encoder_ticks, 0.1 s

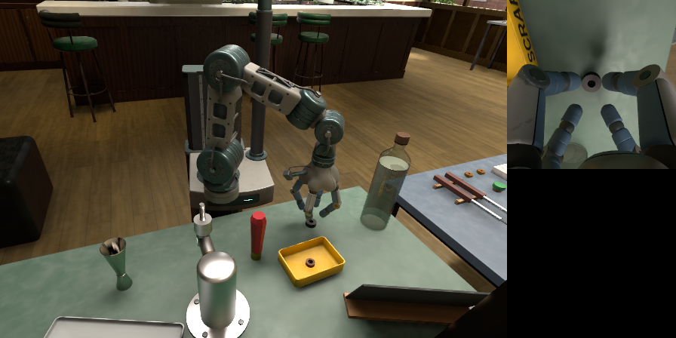R joints 1 -65 -3 123 0 60 -79, 349 256 982, 0 -1 -100, -81 59 0, 43, tips 0 -31 157, 30 0 157, 0 31 158, -30 0 157. Torso joints 581. Base. Camera 987 -54 1556, -82 16 -55, 17 98 4
2054,1308,2013,3450,2051,2735,1144,43,0,-31,157,30,0,157,0,31,158,-30,0,157,581,0,0,2048

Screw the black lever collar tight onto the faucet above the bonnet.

2061,1298,2032,3471,2049,2689,1081,43,0,-31,157,31,0,157,0,31,157,-31,0,157,581,0,0,2048
